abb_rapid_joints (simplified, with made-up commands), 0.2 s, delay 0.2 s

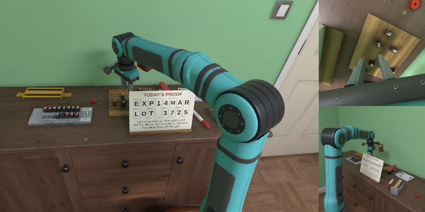R joints -34 2 101 -4 75 81, 586 340 128, 7 -4 -100, 71 70 2, 31. Camera -249 284 745, 76 -9 -64, -4 -99 9
MoveAbsJ [-34.3,2.4,100.6,-4.2,74.8,80.8], v10, fine, tool0;
g_MoveTo 30.7;

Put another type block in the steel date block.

MoveAbsJ [-24.9,0.5,106.9,-6.0,68.5,58.0], v300, fine, tool0;
